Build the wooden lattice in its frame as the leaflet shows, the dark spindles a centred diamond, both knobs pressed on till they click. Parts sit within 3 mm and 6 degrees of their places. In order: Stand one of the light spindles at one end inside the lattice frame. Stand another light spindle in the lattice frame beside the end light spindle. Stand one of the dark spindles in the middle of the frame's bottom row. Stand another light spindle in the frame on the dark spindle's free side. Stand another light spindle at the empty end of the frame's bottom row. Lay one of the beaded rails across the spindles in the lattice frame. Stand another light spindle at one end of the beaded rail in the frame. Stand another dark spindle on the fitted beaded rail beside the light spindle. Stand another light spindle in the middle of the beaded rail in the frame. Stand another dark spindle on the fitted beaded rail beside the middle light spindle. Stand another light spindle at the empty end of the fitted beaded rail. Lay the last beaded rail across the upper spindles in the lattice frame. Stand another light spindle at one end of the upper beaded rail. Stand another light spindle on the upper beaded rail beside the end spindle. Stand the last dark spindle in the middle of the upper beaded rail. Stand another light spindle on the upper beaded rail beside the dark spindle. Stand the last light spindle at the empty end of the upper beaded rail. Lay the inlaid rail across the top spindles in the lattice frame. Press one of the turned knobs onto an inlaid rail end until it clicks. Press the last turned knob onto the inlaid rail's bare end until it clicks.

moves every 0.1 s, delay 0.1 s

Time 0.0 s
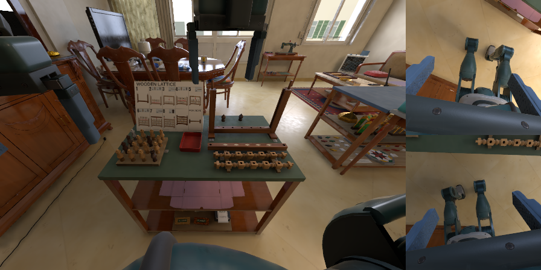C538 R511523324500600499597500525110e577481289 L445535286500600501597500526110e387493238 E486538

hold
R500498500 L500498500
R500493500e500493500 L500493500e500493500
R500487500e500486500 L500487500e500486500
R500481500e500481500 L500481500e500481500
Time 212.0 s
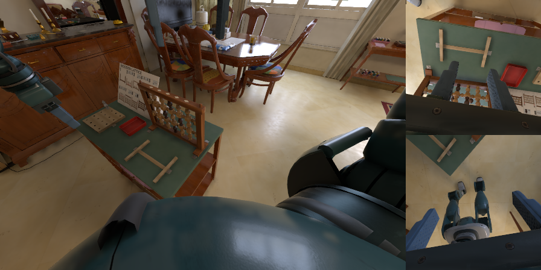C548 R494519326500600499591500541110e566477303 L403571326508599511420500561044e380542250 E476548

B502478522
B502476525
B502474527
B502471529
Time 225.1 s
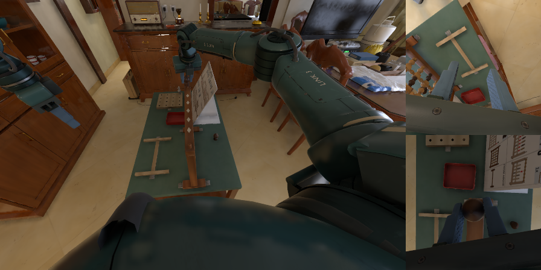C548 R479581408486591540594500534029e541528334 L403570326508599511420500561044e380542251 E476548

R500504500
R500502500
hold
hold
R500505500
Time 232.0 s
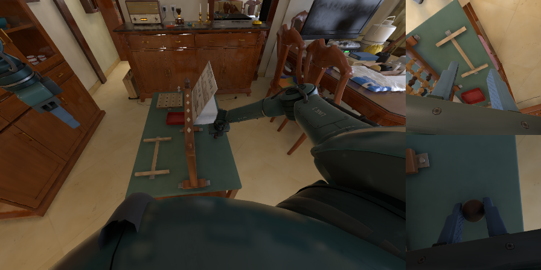C548 R519654387492593536598500520029e569556331 L403570326508599511420500561044e380542250 E476548

R493449484499484500500
R490451477500483500500
R488454470500483499500
R487455467499483499500
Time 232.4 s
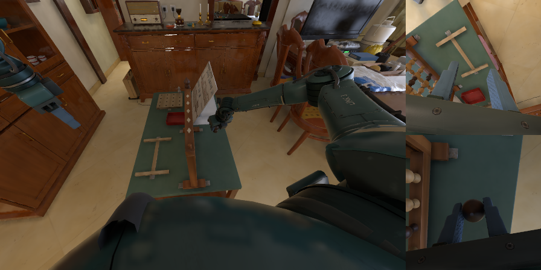C548 R516633380484593534591500542029e580544330 L403571326508599511420500561044e380542250 E476548

R486456466499483500500
R486457465500483500500
R486458465500483500500
R486458465499482500500
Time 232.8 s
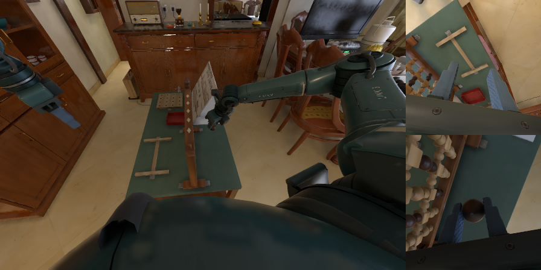C548 R510614365476593529577500563029e588535326 L403571326508599511420500561044e380542250 E476548

R486458464499482499500e508482493
R485458463500483499500e506481494
R485459462500483500500
R484460461499483500500
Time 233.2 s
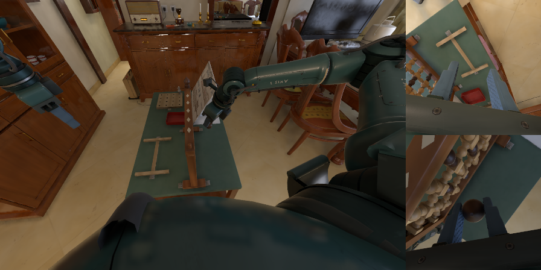C548 R505595350470593522559499581029e593528322 L403570326508599511420500560044e380542250 E476548

R484463460499483499500
R483465458499482499500
R481468456500482500500
R479472454500483500500e486482504
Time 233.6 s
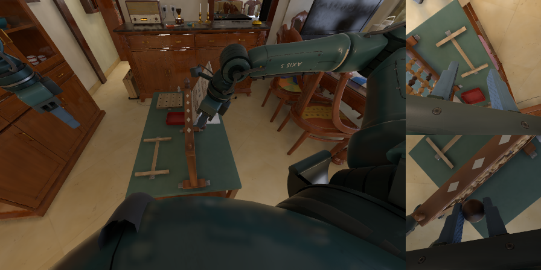C548 R498579333466593514536500593029e592522321 L403570326508599511420500561044e380542250 E476548

R479480455500483500500e482481505
R481488460499483500500
R488501474499486500500
R495512488499490500500
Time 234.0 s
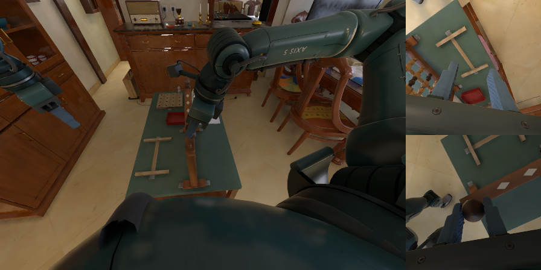C548 R490572317464593506515499599029e585515323 L403570326508599511420500561044e380542251 E476548

R499511497
hold
hold
hold
R500502500
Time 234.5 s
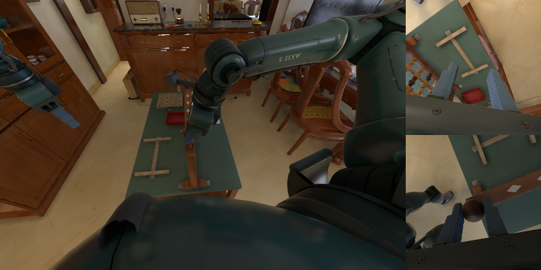C548 R489575313463593502506500600029e584517325 L403570326508599511420500561044e380542251 E476548

R501504500
R501505499
R501505499
R500505499
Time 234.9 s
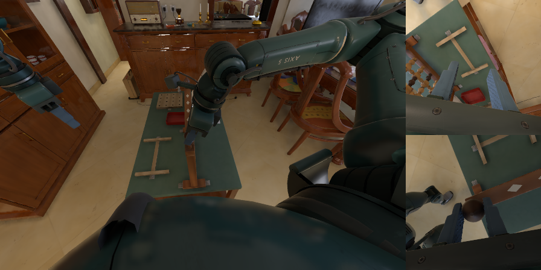C548 R489577313463593502507500600029e584517325 L403570326508599511420500561044e380542250 E476548

R498505500
R497505501
R498504501
R500504500
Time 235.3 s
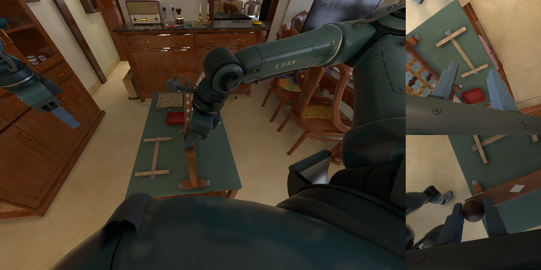C548 R489579313463593502507500600029e583518325 L403570326508599511420500561044e380542250 E476548

R501505499
R501506500
R501505500
hold
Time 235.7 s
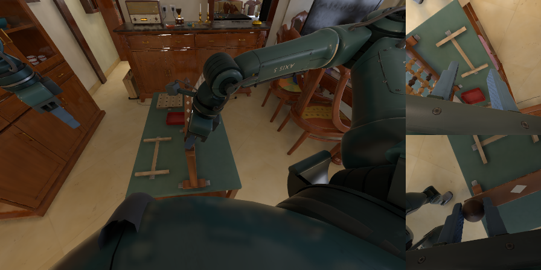C548 R489581313463593502506500600029e583519326 L403570326508599511420500561044e380542250 E476548

hold
R500501500
R500505500
R499509500
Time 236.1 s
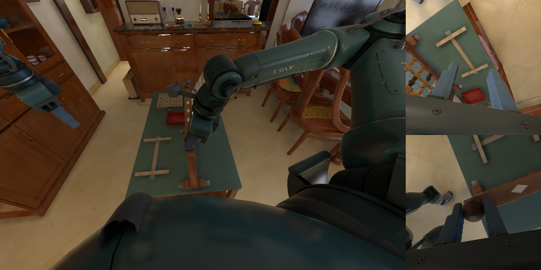C548 R489582313463593502507500600029e583519326 L403570326508599511420500561044e380542250 E476548

R499510500
R500512500
R501512500
hold
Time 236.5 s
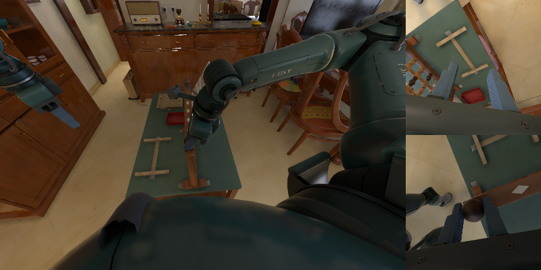C548 R488583314462593503507500600029e582520327 L403570326508599511420500561044e380542251 E476548

R501506500
R501501499
R500499499
R500497500
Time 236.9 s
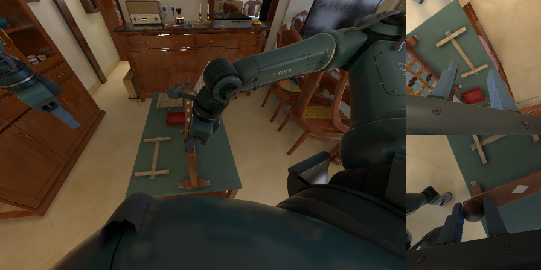C548 R489583313463593503507500600029e583520326 L403571326508599511420500560044e380542250 E476548

R500496500
hold
hold
R500500500500500500500
hold
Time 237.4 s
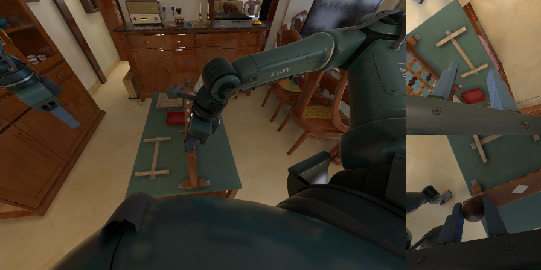C548 R489583313464593503507500600029e582520326 L403570326508599511420500560044e380542250 E476548

hold
hold
R500500500500500500519
hold
hold
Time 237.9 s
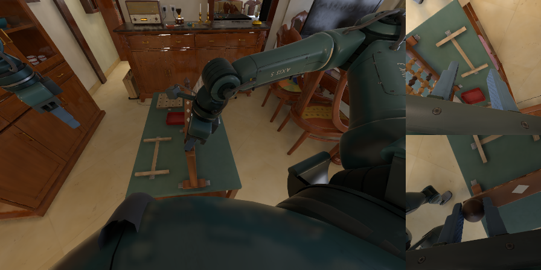C548 R489583313464593503507500600032e582520326 L403570326508599511420500561044e380542250 E476548

hold
hold
hold
R501497499
R504489499
